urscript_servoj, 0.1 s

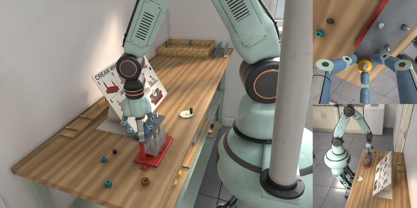R joints -15 18 130 -3 27 -168, 345 94 946, -1 0 -100, -100 -8 1, 35, tips 0 -26 147, 22 13 147, -22 13 147. Torso joints 311. Base. Camera 4 651 1421, 38 -79 -49, -91 -40 -7
servoj([-0.2593, 0.3160, 2.2730, -0.0452, 0.4735, -2.9279])
rq_move(191)
set_thumb([0.000, -0.026, 0.147])
set_index([0.022, 0.013, 0.147])
set_middle([-0.022, 0.013, 0.147])
set_torso([0.311])
set_base([0.000, 0.000, 0.0000])

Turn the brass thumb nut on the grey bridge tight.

servoj([-0.2593, 0.3155, 2.2727, -0.0451, 0.4746, -2.9234])
rq_move(196)
set_thumb([0.000, -0.023, 0.147])
set_index([0.020, 0.011, 0.147])
set_middle([-0.020, 0.011, 0.147])
